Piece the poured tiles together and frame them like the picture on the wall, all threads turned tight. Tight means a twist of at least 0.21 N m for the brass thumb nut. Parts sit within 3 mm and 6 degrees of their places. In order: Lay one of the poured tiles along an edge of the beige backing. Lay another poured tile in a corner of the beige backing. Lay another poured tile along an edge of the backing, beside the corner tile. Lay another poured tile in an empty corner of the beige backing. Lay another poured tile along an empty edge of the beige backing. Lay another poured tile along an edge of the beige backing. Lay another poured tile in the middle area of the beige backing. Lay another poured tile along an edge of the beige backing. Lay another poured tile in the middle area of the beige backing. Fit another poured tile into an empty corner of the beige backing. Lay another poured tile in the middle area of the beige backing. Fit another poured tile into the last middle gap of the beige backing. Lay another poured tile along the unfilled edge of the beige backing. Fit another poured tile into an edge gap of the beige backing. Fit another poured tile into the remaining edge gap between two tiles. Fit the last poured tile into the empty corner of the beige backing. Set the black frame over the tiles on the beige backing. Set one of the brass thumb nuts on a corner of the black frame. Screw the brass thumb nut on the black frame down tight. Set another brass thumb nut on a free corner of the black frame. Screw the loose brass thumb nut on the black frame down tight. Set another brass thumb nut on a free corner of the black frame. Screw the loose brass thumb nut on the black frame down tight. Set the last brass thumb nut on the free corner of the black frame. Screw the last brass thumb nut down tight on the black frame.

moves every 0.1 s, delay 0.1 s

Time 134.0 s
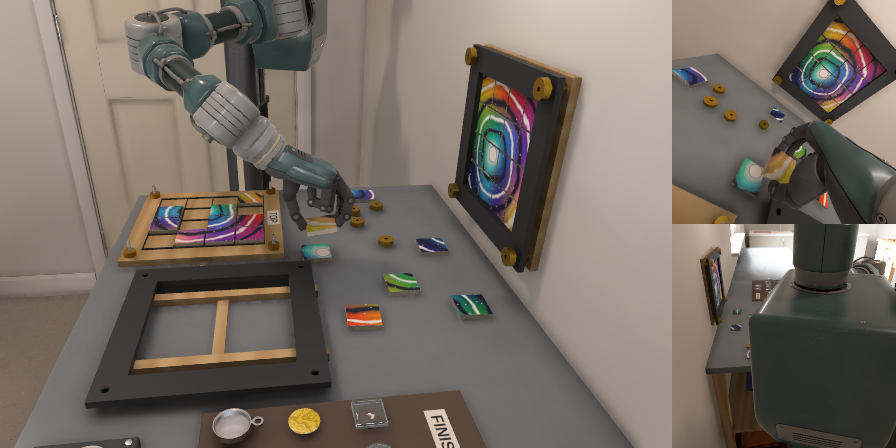C527 R496592437515599502598485514043t515519624i524577625m506577625r490543556l478542551e421533496

hold
B499500500
B494500500
B485499499
B474499499
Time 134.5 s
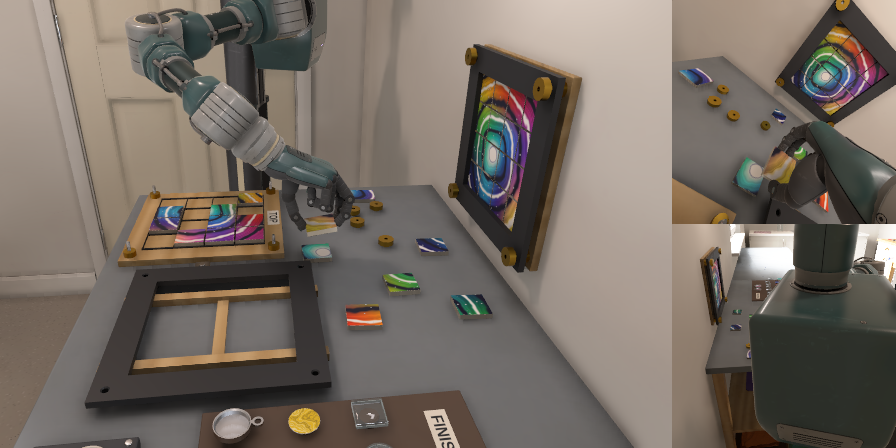C527 R495592437515599502598485516043t515519624i524577625m506577625r490543556l478542551e420533496

B463498498
B453498498
B445497497
B440497498
B438497498
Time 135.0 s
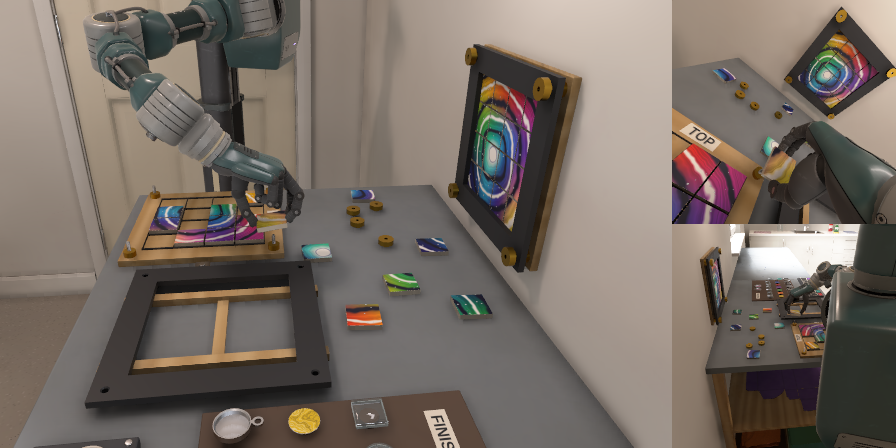C527 R472592440515599502598485515043t515519624i524577625m506577625r490543556l478542551e401533499

B437498498
B439498497
B442498497
B447497498
B454497498
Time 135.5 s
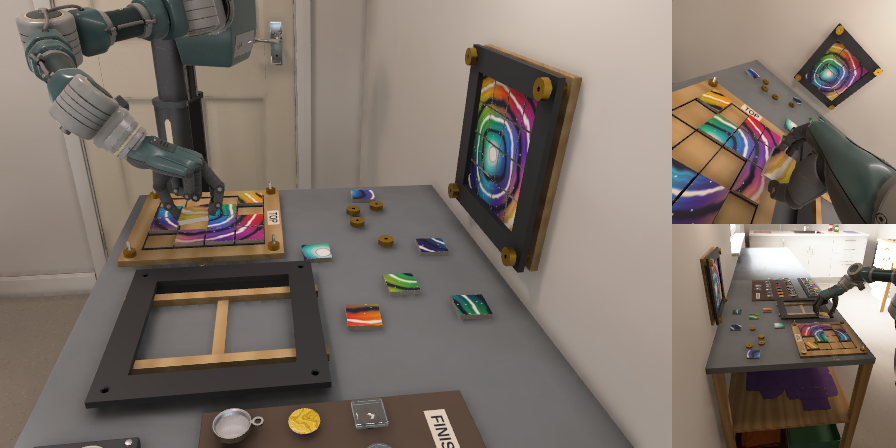C527 R440592445515599502598485514043t515519624i524577625m506577625r490543556l478542551e369533504

B463498499
R502500501 B473499499
B484500500
hold
hold
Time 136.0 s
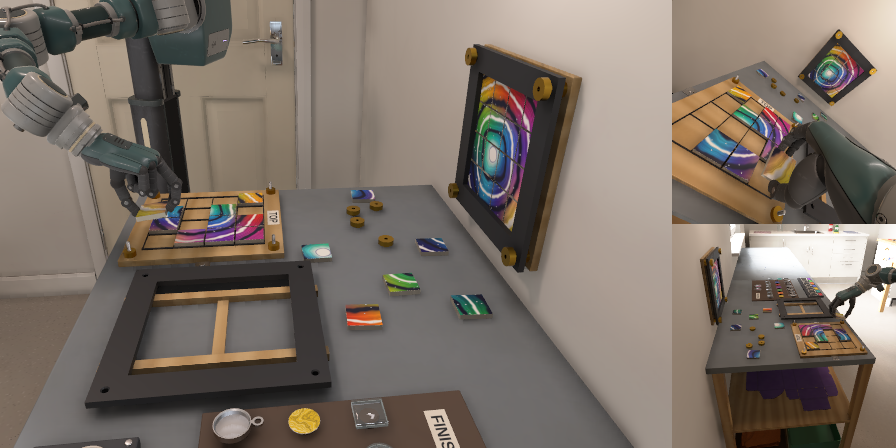C527 R425592447515599502598484514043t515519624i524577625m506577625r490543556l478542551e352533507

hold
hold
hold
hold
hold
